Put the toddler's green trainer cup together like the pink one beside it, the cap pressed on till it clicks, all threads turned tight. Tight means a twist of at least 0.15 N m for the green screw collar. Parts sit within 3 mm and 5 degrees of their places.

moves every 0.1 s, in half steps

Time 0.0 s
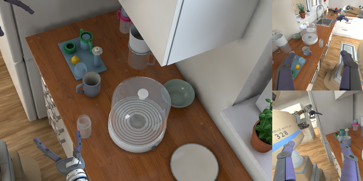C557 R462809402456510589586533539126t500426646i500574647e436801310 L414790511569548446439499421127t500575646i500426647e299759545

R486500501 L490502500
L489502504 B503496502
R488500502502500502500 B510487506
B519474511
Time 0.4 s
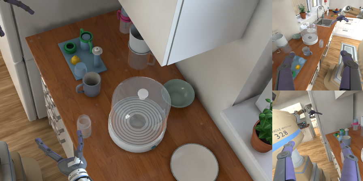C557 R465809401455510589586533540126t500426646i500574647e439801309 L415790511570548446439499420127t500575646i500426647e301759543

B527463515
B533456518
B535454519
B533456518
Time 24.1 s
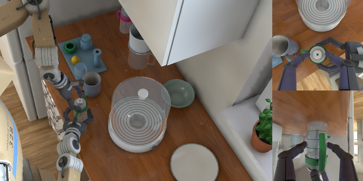C557 R474869464510538592401500511052t500463646i500532646e466837341 L474853465544590498497500400042t500529646i500471647e428761509

Lt500502500i500498500
L493504493t500504500i500496500
Lt500506500i500494500
Lt500506500i500494500
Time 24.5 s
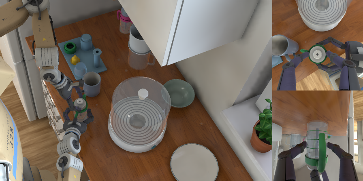C557 R474869464510538592401500511052t500463646i500532646e466837341 L474854465544590498497500400048t500533646i500468647e428761508

Lt500503500i500497500
hold
hold
L495498495
L491484496
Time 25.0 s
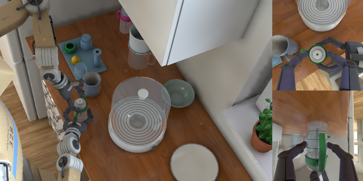C557 R474869464510538592401500511052t500463646i500532646e466837341 L474853465544590498497500400056t500537646i500464647e428761508

L485460497
L477448519498490502500
L475454556493474507500
L475470589491456514500
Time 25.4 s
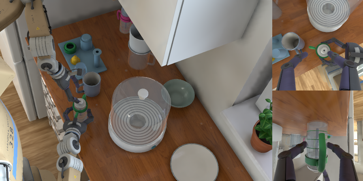C557 R474869464510538592401500511052t500463646i500532646e466837341 L471844473542591500508497400056t500537646i500464647e422755513

L477488605489446517500e448508556
L479502606489438517500e461514541
L481508608491430516500
L481514606493428516500
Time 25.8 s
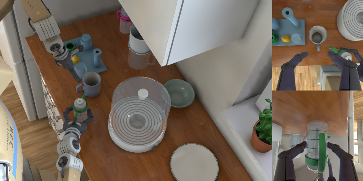C557 R474869464510538592401500511052t500463646i500532646e466837341 L467844494530595508546492412056t500537646i500464647e410754524

L482520604497426513500
L482526604498426513500
L482532602502428510500
L484540599504432507500
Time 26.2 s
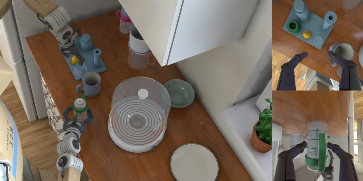C557 R474869464510538592401500511052t500463646i500532646e466837341 L464850519513597518588497452056t500537646i500464647e407759528

L485546589507442505500
L486552572507452505500
L490554549507466503500
L491548528506478501500
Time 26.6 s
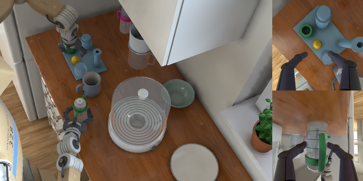C557 R474869464510538592401500511052t500463646i500532646e466837341 L462861533504597524598501481056t500537646i500464647e409766528

L492538512504488499500
L492526502
L493512497
Le539508474
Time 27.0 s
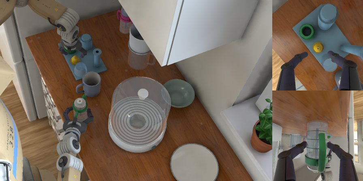C557 R474869464510538592401500511052t500463646i500532646e466837341 L462865535504597525599500485056t500537646i500464647e410770528

hold
L492498491500500502500
hold
L493500493
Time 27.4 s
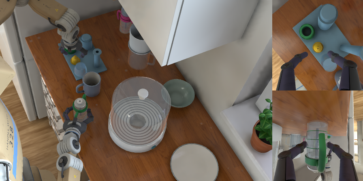C557 R474869464510538592401500511052t500463646i500532646e466837341 L462865535503597525599500485056t500537646i500464647e410768528

hold
hold
L491518498t500497500i500504500
L494536501t500487498i500519496
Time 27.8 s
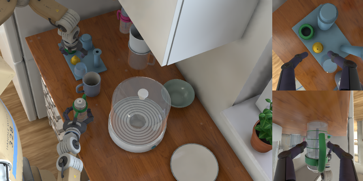C557 R474869464510538592401500511052t500463646i500532646e466837341 L463867536503597525599501485052t500535646i500466647e411769528

L495550503t500496499i500505499
L495548505500502500500t500485496i500521494e536558478
L493540504t500503501i500494502e532552479
L490530502e534544477
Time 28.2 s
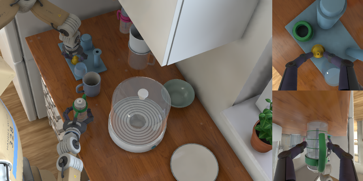C557 R474869464510538592401500511052t500463646i500532646e466837341 L463876538503597525599501484033t500526645i500477645e412776528

L491514498i500488503e534526475
hold
hold
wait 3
L492502489
